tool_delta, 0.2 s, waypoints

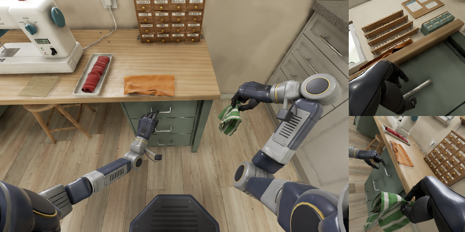R 232 453 357, -16 98 14, -74 -21 63, 0, tips 15 39 123, 17 54 124, 7 45 62, -10 43 56, -22 42 51. L -87 640 439, 31 41 86, -13 91 -38, 24, tips 15 -19 124, 15 -74 125, 7 -43 74, -10 -40 66, -21 -39 60. Base. Head 0 55. Camera 744, 0 82 57, 100 0 0

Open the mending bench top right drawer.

R500500500t502516494i503485494r500500500l501499500 L502497509500495498495t500498500i500502500m500500500r500499500l500499500 B500500500
